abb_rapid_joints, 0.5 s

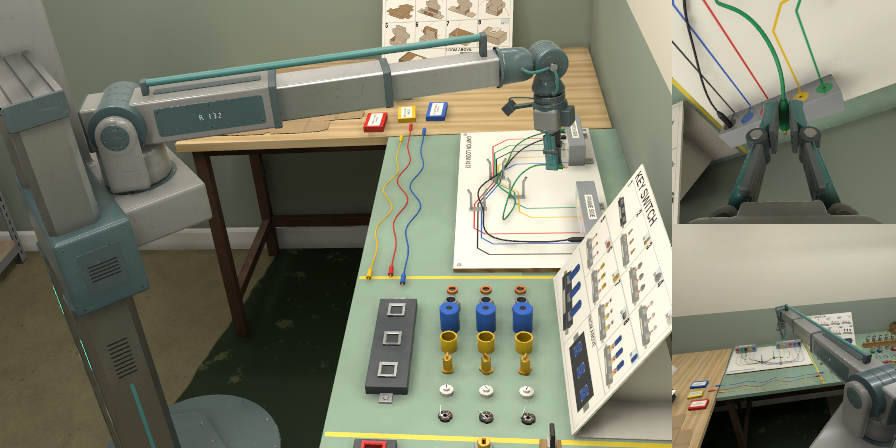R joints 27 90 206 200 -3 -86 36, 834 -404 158, 4 -8 -100, 89 46 0, 10. Torso joints 698. Base. Camera -263 -1523 1005, 38 76 -53, 85 -51 -12
MoveAbsJ [26.5,89.8,205.9,200.1,-2.9,-85.8,36.4], vmax, fine, tool0;
g_MoveTo 9.6;
Set_torso [697.7];
Set_base [0.0,0.0,0.0];

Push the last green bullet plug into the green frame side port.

MoveAbsJ [24.9,84.3,214.7,209.1,-0.9,-80.5,18.3], vmax, fine, tool0;
g_MoveTo 0.0;
